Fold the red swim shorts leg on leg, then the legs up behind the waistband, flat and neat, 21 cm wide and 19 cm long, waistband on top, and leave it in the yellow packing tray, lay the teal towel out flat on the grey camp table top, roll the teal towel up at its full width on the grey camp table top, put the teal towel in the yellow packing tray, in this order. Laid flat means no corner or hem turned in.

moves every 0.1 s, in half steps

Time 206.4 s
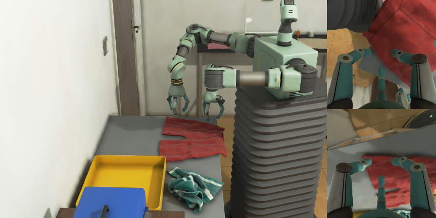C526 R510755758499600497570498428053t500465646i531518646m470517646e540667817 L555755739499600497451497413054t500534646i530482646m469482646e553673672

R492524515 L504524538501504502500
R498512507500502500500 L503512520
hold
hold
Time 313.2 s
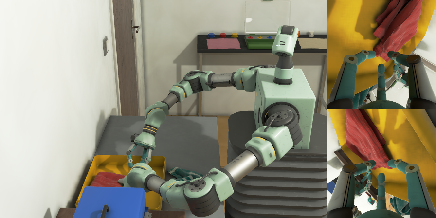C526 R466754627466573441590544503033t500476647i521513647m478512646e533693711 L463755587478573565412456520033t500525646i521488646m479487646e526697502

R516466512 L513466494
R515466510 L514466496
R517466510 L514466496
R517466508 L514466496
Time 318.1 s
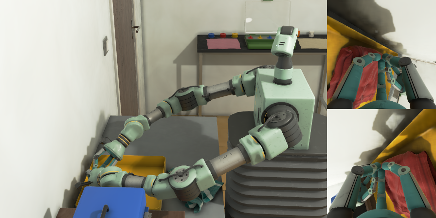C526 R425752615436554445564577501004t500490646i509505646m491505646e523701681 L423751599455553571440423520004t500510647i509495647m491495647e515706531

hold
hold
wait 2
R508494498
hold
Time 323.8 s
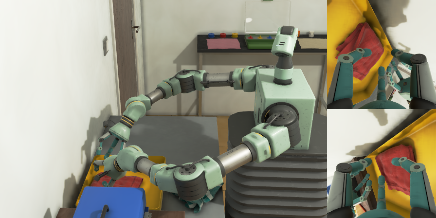C526 R435737623448568449569569522053t500465647i530518647m470517647e522684695 L439738591449566554421439500053t500534647i530482647m470483647e519688509

R530476519514488492500 L558476484497476482500
R526478514514488492500 L555480487497476482500
R524484512514488492500 L552484492497476482500
R522486506514488492500 L548486495497476482500
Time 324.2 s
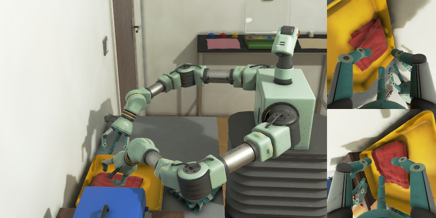C526 R440734626455575452570563533053t500465647i530518647m470517647e522679696 L448734588449573546416447489053t500534647i530483647m470483647e521684505

R521486502514490492500 L548488500497474482500
R519488501514490492500 L546488500497474482500e493478506
R519490503514490492500 L546488502497476482500e492478508
R518490504515488494500 L546490502497476482500e491478511
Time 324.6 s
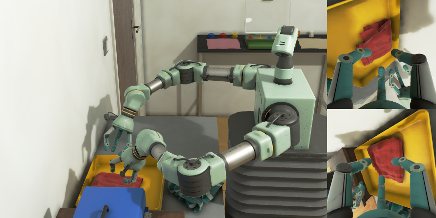C526 R443733626462581456571556543053t500465647i530518647m470517647e522674695 L456733587451579537413456476053t500534647i530483647m470483647e521680505

R519490501514488492500 L546490502497476482500
R519488501514488492500 L546492502497476482500
R519490501514490492500 L545490504497476482500
R517490502515490494500 L545490504497476482500
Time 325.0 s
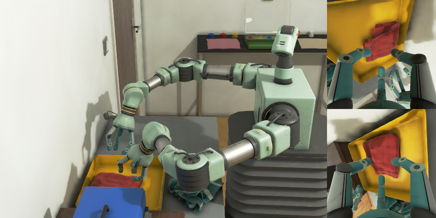C526 R446732627469587461570549552053t500465647i530518647m470517647e521670692 L464732587455584528413465464053t500534647i530483647m470483647e520677506

R516490500515490494500 L545490506497476482500
R517492502514490492500 L545490506497476482500
R517492502514490492500 L544492509497476482500
R517492502514490492500 L544492509497476482500
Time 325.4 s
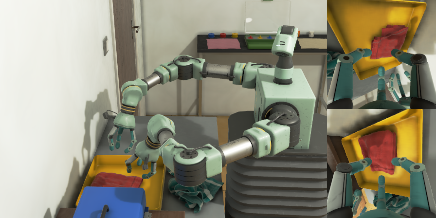C526 R448731627475591467568541561053t500465647i530518647m470517647e520666688 L471731588460589521416474452053t500534647i530483647m470483647e518675509

R516492500514488492500 L544492509497476482500
R515492500514488492500 L544492511497476482500
R516494500514488492500 L544494511497476482500
R516494500514490492500 L543494513497476480500
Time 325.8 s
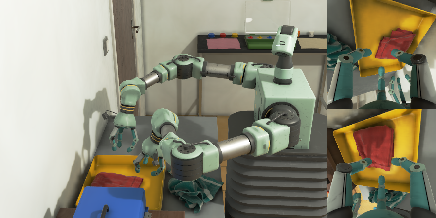C526 R451730627482595474565532569053t500465647i530518647m470517647e518663684 L479730589468594514422482440053t500534647i530483647m470483647e516672512

R515494500514490492500 L541494514497476482500
R515494500515490494500 L542492516497476482500
R515494500515488494500 L544494517497476482500
R515494500514488492500 L542494518495476483500
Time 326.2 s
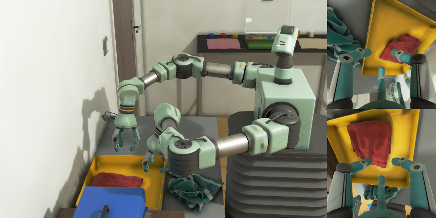C526 R453730627488597481562522575053t500465647i530518647m470517647e518661679 L486730591477597508430489429053t500534647i530483647m470483647e513671517

R513494501514490492500 L543496520495476483500
R513496501514490492500 L543496520497476482500
R512496499514490492500 L541496522497476482500
R512496499514488492500 L542496524497476482500
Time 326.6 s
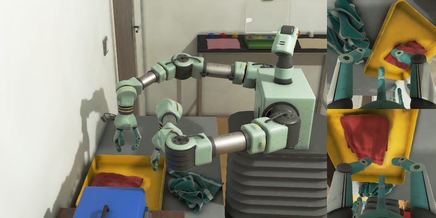C526 R455729627494599489558512581053t500465647i530518647m470517647e517659673 L494729594486599504440495420053t500534647i530483647m470483647e511671522

R510496499513490494500 L540496526497476482500
R511496501513490494500 L540496524497478482500
R508496500511492495500 L535498524498480484500
R508496500509492495500 L528496519499484488500
